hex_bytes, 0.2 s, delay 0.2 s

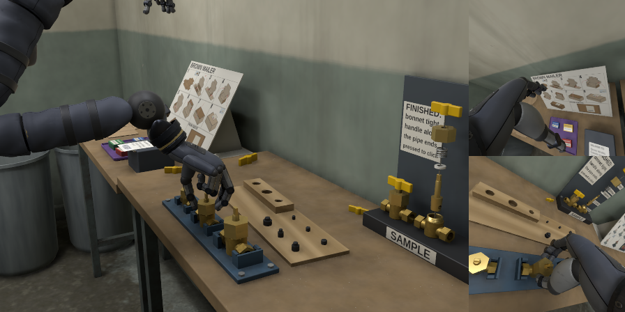R -66 386 927, 0 100 0, 100 0 2, 30, tips 16 24 124, 24 70 125, 7 70 125, -10 42 56, -22 41 51. L -215 21 1492, 0 100 0, -48 0 -88, 96, tips 15 12 123, 21 -106 124, 4 -106 125, -13 -107 122, -28 -104 102. Base. Camera 448, -1 30 95, 100 3 0

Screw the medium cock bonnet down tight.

8008008008008008009528007EA801804817801800816801800800800800800800800800800800800800000800800800800800800800800800800800800800800800800800800
